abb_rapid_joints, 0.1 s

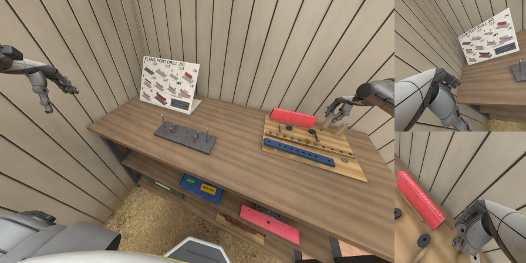R joints 65 62 -52 60 78 -57 6, 812 -520 103, 0 -1 -100, 100 8 0, 23, tips 15 30 134, 26 69 135, 6 68 135, -11 44 62. L joints -10 81 49 130 78 -102 45, 415 560 284, 0 0 -100, -94 -35 0, 104, tips 9 10 133, 25 -112 135, 6 -113 135, -11 -113 131. Torso joints 663. Base. Camera 135 20 516, 70 17 -69, 24 -97 0
T_ROB_R: MoveAbsJ [64.6,61.6,-52.2,60.3,77.8,-57.3,6.1], vmax, fine, tool0;
T_ROB_R: g_MoveTo 22.6;
T_ROB_R: Set_thumb [15.2,29.8,133.8];
T_ROB_R: Set_index [25.8,69.5,135.0];
T_ROB_R: Set_middle [6.4,67.6,135.2];
T_ROB_R: Set_ring [-10.6,44.2,62.3];
T_ROB_L: MoveAbsJ [-10.5,80.6,49.2,129.7,78.1,-101.6,45.3], vmax, fine, tool0;
T_ROB_L: g_MoveTo 103.7;
T_ROB_L: Set_thumb [8.8,9.9,133.1];
T_ROB_L: Set_index [24.9,-112.5,134.8];
T_ROB_L: Set_middle [6.5,-112.6,135.3];
T_ROB_L: Set_ring [-11.4,-113.3,131.3];
Set_torso [663.2];
Set_base [0.0,0.0,0.0];

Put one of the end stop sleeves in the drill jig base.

T_ROB_R: MoveAbsJ [67.4,64.2,-54.3,65.7,78.8,-59.5,10.5], vmax, fine, tool0;
T_ROB_R: g_MoveTo 7.6;
T_ROB_R: Set_thumb [16.1,49.4,127.8];
T_ROB_R: Set_index [24.2,58.5,131.9];
T_ROB_R: Set_middle [6.3,57.7,131.2];
T_ROB_R: Set_ring [-10.6,44.5,61.3];
T_ROB_L: MoveAbsJ [-10.5,80.4,49.2,129.8,78.0,-101.6,45.2], vmax, fine, tool0;
Set_torso [664.2];
Set_base [0.0,0.2,0.0];
